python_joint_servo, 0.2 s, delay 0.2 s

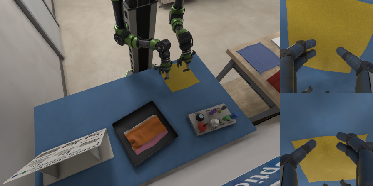R joints -30 -9 118 -22 -76 -147, 421 -64 906, -1 0 -100, -100 7 1, 40, tips 0 -29 145, 12 28 147, -12 28 147. L joints -25 -11 120 -19 -74 -152, 421 101 905, -1 0 -100, 100 7 -1, 40, tips 0 29 146, 12 -28 147, -12 -28 147. Torso joints 688. Base. Camera 890 -453 1738, -44 18 -88, 42 91 -3
right.servo_j([-0.532, -0.157, 2.060, -0.382, -1.323, -2.560])
right.gripper.move(0.040)
right.move_thumb(0.000, -0.029, 0.145)
right.move_index(0.012, 0.028, 0.147)
right.move_middle(-0.012, 0.028, 0.147)
left.servo_j([-0.438, -0.194, 2.093, -0.326, -1.292, -2.648])
left.gripper.move(0.040)
left.move_thumb(0.000, 0.029, 0.146)
left.move_index(0.012, -0.028, 0.147)
left.move_middle(-0.012, -0.028, 0.147)
torso.move(0.688)
base.move(0.000, 0.000, 0.000)

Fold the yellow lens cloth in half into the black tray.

right.servo_j([-0.526, -0.159, 2.062, -0.377, -1.319, -2.564])
right.move_thumb(0.000, -0.028, 0.145)
right.move_middle(-0.012, 0.027, 0.146)
left.servo_j([-0.444, -0.190, 2.091, -0.331, -1.297, -2.644])
left.move_middle(-0.012, -0.027, 0.147)
base.move(-0.007, 0.041, -0.010)
